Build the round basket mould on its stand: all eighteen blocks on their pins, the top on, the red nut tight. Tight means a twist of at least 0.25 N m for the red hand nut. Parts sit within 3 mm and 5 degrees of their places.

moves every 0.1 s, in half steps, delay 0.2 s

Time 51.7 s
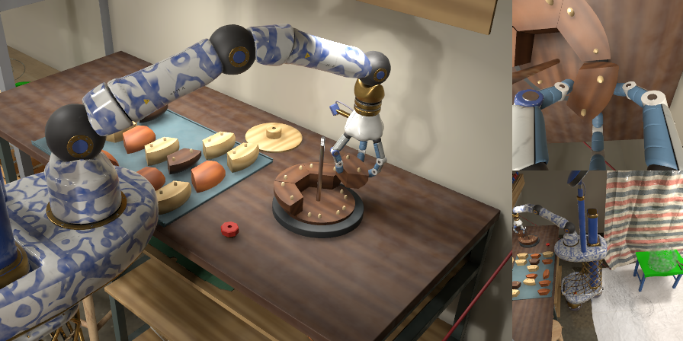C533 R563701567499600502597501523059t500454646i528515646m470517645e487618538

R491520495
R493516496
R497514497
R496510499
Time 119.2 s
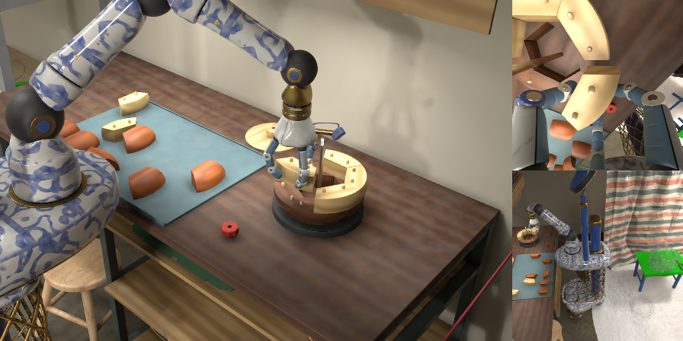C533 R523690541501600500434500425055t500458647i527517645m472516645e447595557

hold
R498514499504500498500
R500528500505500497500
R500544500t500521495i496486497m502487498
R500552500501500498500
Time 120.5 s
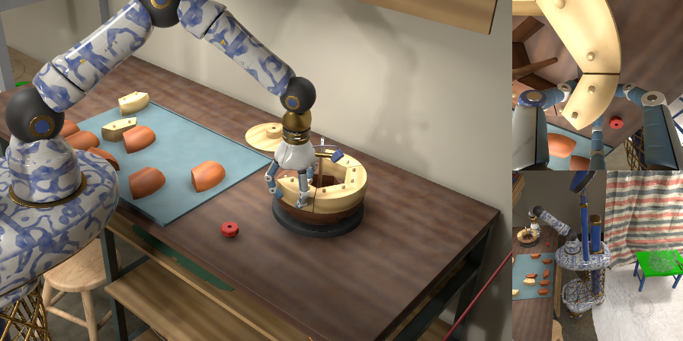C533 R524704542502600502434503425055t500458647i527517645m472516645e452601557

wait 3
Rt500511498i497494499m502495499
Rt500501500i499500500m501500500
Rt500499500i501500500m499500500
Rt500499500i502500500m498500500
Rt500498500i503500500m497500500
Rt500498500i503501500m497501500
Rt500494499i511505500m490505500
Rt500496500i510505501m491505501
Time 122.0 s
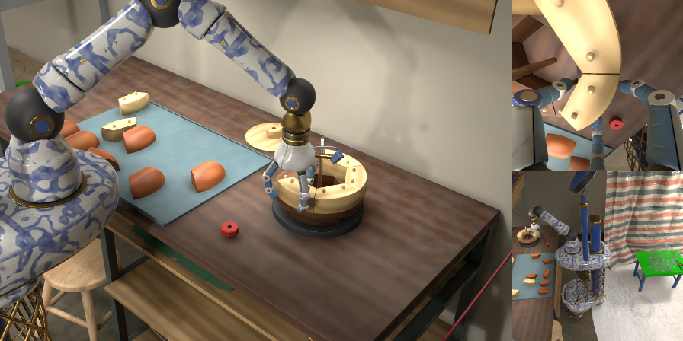C533 R524704542502600502434503425076t500451647i538523646m461522646e452601557

R498492499t500501500
R498478499
R496460499
R492442501
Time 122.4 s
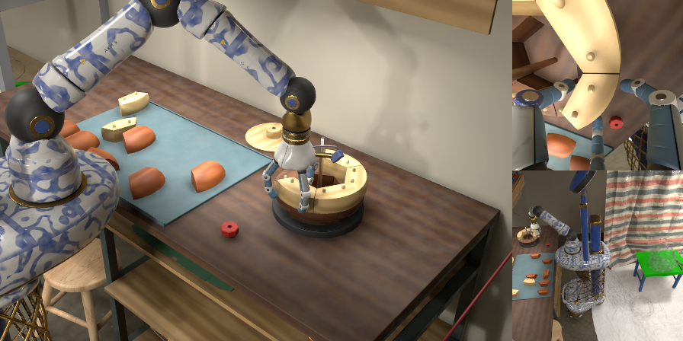C533 R524703542502600502434503425076t500454647i539523647m460523646e452601557

R479442511
R459460525500498500500
R436480545500494500500
R416492565500488500500
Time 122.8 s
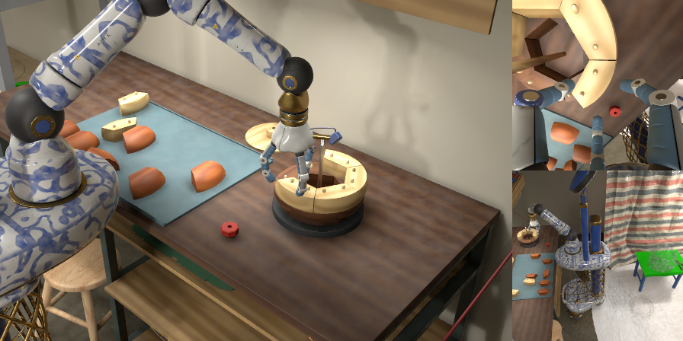C533 R521693544503600502434504425076t500454647i539523647m460523646e447595557

R402498581499480502500
R397500590499472502500
R398502592499464502500
R399506590499460502500
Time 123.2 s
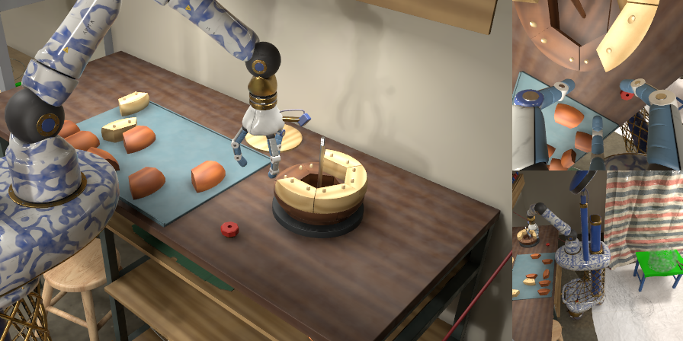C533 R504691559503600502442503418076t500454647i539523647m460523646e434586562

R400510593499458502500
R401510597499458502500
R404512597500458500500
R407512599500458500500
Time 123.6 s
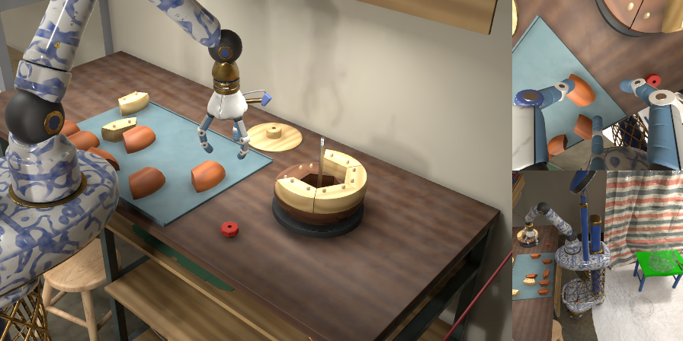C533 R483693578502600502468502405076t500454647i539523647m460523646e419579564

R409512601500458500500
R412512603499458502500
R413512605499458502500
R415512606500458500500
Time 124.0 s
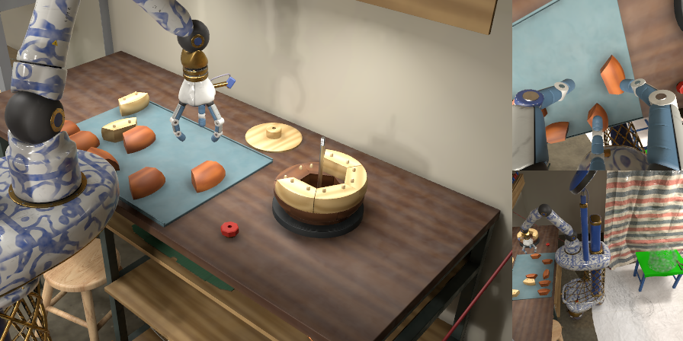C533 R464695600502600501498501400076t500454647i539523647m460523646e408578568

R416512607502458501500
R421510609502458501500
R422512613502458501500
R424512614500458500500
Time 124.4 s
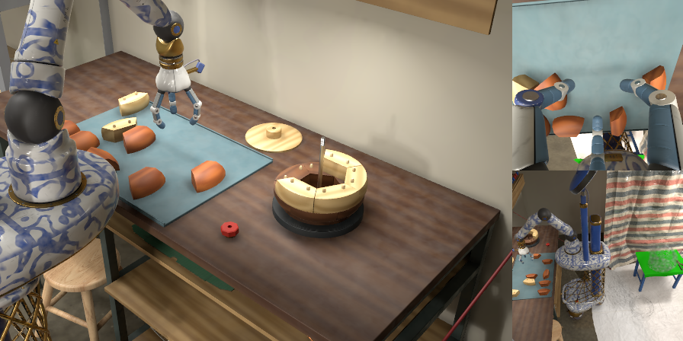C533 R447697622501600501528500404076t500454647i539523647m460523646e401581575

R425512613500458500500
R427512614502458501500
R428512615502462501500
R431512615502466501500
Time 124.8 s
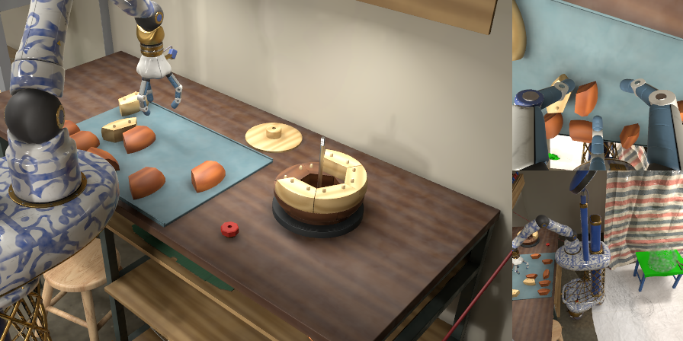C533 R432699647501600500556499417076t500454647i539523647m460523646e395589586

R435512610502472501500
R443512599502480501500
R453514581503490500500
R464516562503496500500
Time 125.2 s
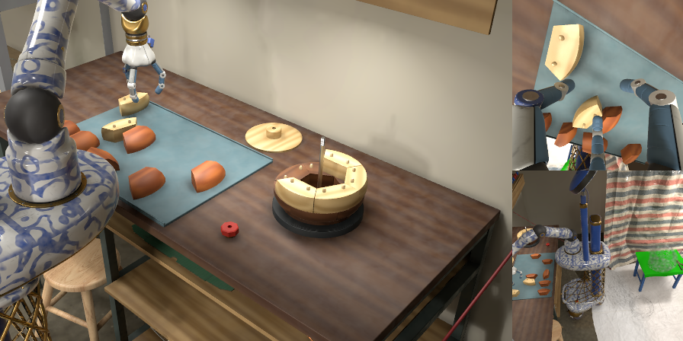C533 R418701671501600499574499432076t500454647i539523647m460523646e392603597

R476516540
R487514521
R493508508
hold
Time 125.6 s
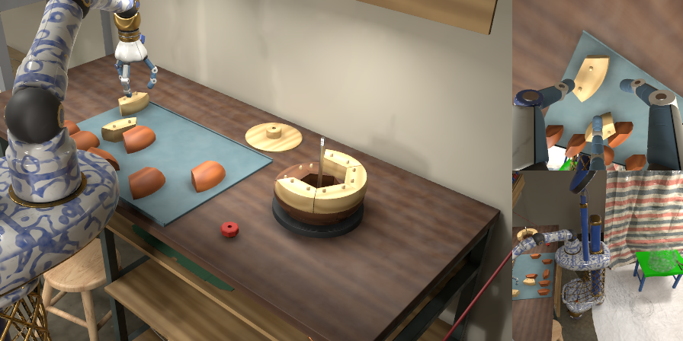C533 R411704683501600500576499435076t500454647i539523647m460523646e391617605

R498502496
hold
hold
R498500496500498500500
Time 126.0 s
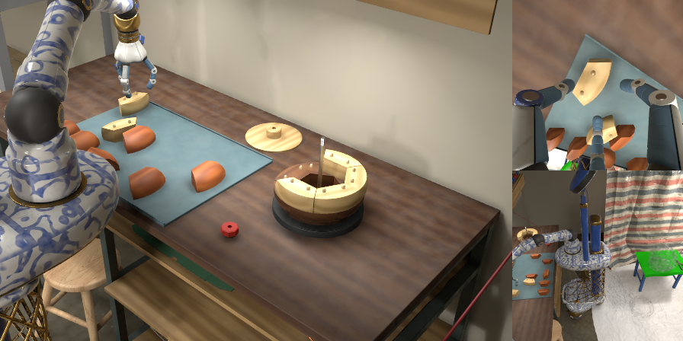C533 R411705684501600500576500435076t500454647i539523647m460523646e391619606

hold
hold
R498516496
R498534496
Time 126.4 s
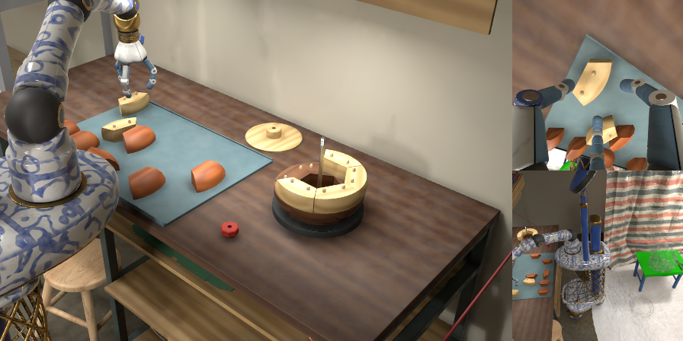C533 R411705684501600500576500435076t500454647i539523647m460523646e391619606

R498550496
R498554496
R498548493
R500538494
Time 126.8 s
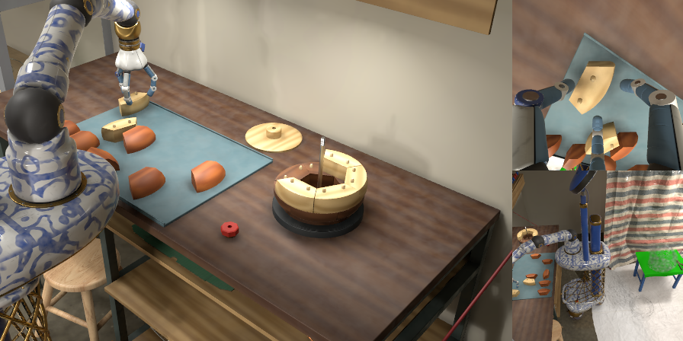C533 R411713684501600500576500435076t500454647i539523647m460523646e391622607

R500520494
hold
hold
hold
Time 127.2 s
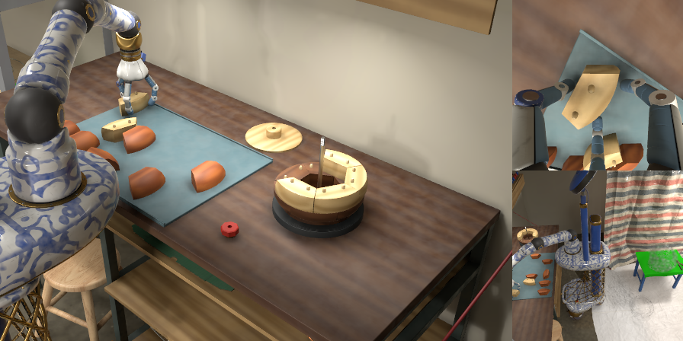C533 R411719684501600500576500435076t500454647i539523647m460523646e392626608

R498500496
Rt500506500i495497500m505497500
Rt500511500i491495500m509495500
Rt500504499i495497499m505497499
Rt500506498i491494497m509495497
Rt500511497i485491495m515491495
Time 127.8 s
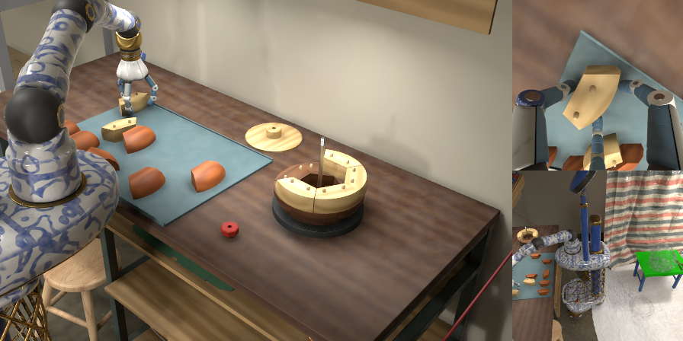C533 R411719684501600500576500435067t500458647i536521647m464521647e392626608

Rt500513497i486491496m514491496
Rt500519495i485489495m514489496
R498498496t500520495i490489496m511489496
R498490496i491488497m509488497
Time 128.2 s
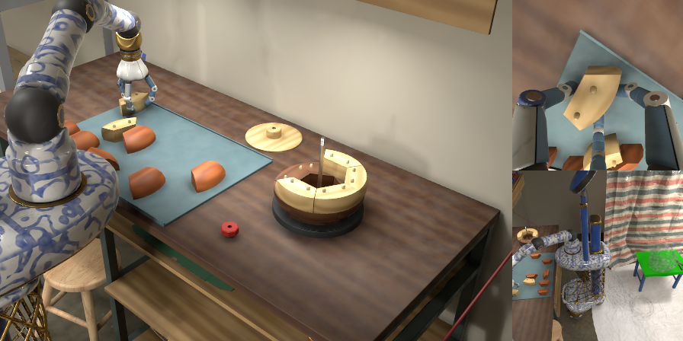C533 R411719684501600500576500435055t500459646i527518645m472519644e392626608

R498480496t500518496i492487497
R500460494m508486496
R498436493
R508426488500498500500i492486496m507486496
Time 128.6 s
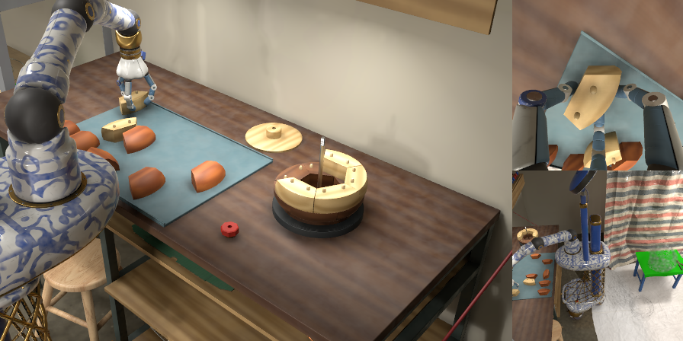C533 R411717685501600500576500435054t500460646i526518645m473518645e392625608

R520436480
R542456465500492500500i494486496
R566472449500484500500
R588482433500472500500i495486496m506487496
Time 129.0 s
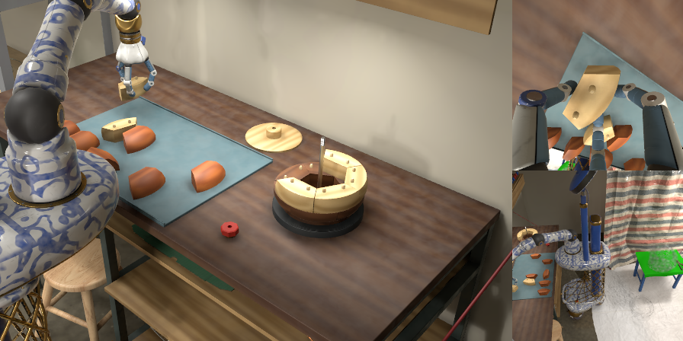C533 R412706683501600500577500436054t500458647i526517645m473517645e392617605

R601486424500456500500
R605486420500442500500
R605486420500430500500t500520495i496487497m505486497
R605486420500424500500
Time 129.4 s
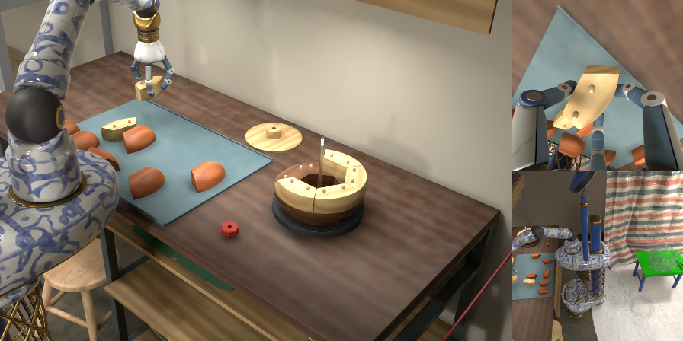C533 R430700671501600501588500453054t500458647i527516645m473516645e400605598

R607486418498422499500
R605486417498422499500
R605486417500420500500
R604486415500420500500
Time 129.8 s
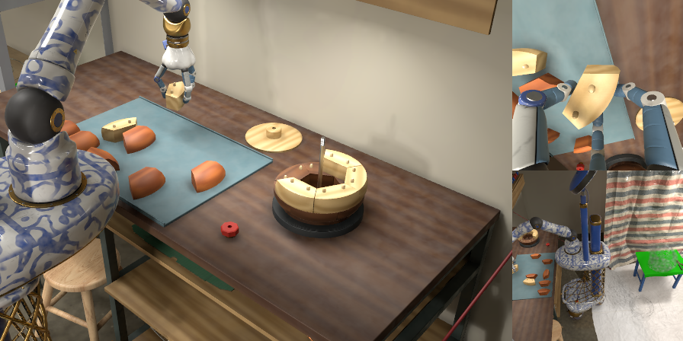C533 R452697654500600501600499503054t500458647i527516645m473516645e413597589

R605486414500422500500
R602486414500422500500
R599488414500422500500
R598488413498420499500
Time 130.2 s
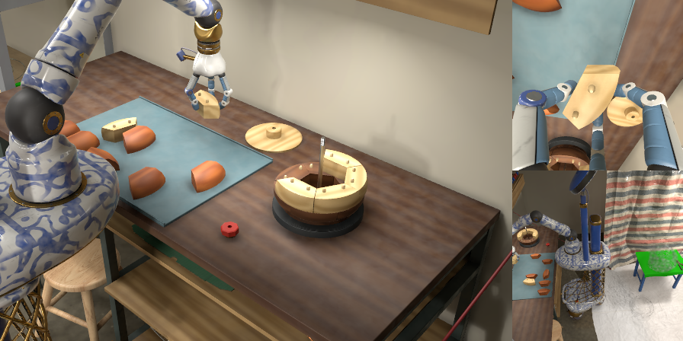C533 R474694637500600501583499556054t500458647i527516645m473516646e427593578

R598486413498422499500
R596486412500422500500
R598488410500422500500
R596488409500424500500
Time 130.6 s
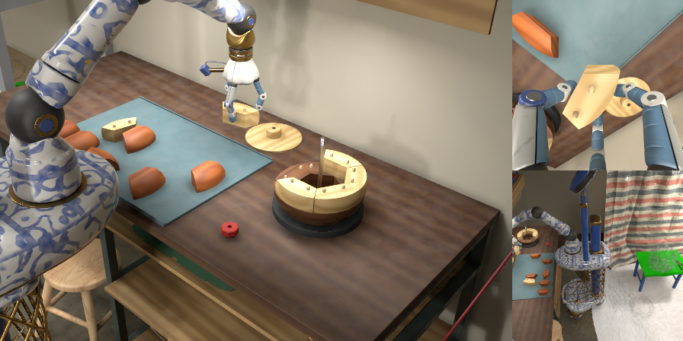C533 R495692619501600500540500592054t500458647i527516645m473516646e439593567

R595490410501432498500
R588494415501446498500
R577498421498462499500
R562502435498478499500
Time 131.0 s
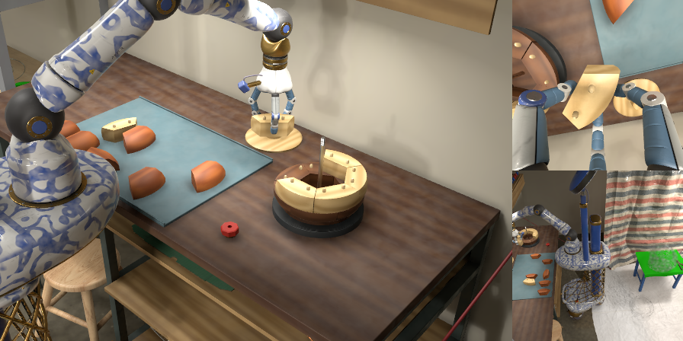C533 R515689601500600500488500599054t500458647i527516645m473516646e450598555

R547504453500490497500
R530504465501496498500
R516502479
R506500490
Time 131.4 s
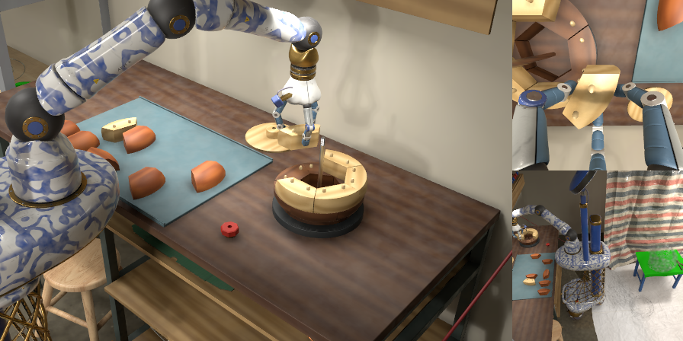C533 R530689587500600500469500595054t500458647i527516645m473516646e458604549

R500502494498500499500
hold
hold
hold
